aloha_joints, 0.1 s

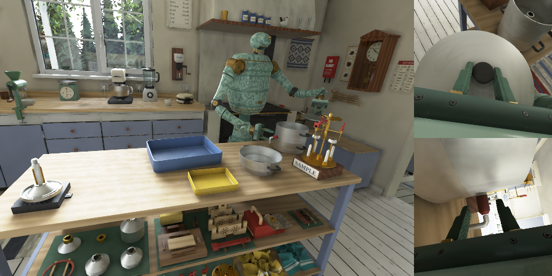R joints -5 28 -26 86 49 32 51, 472 -262 93, 99 13 -1, 1 0 100, 46. L joints 35 39 -28 88 102 -76 155, 543 209 215, 35 -67 -66, -89 -46 -1, 35. Torso joints 435. Base. Camera 1191 -1419 529, -72 60 -35, 62 78 5
[0.609, 0.684, -0.489, 1.543, 1.785, -1.331, 2.703, 0.32, -0.085, 0.488, -0.455, 1.495, 0.851, 0.550, 0.893, 0.41, 0.435, 0.000, 0.000, 0.000]

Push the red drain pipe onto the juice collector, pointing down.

[0.609, 0.685, -0.489, 1.543, 1.786, -1.331, 2.704, 0.23, -0.192, 0.508, -0.415, 1.585, 0.867, 0.587, 0.883, 0.41, 0.435, 0.000, 0.000, 0.000]
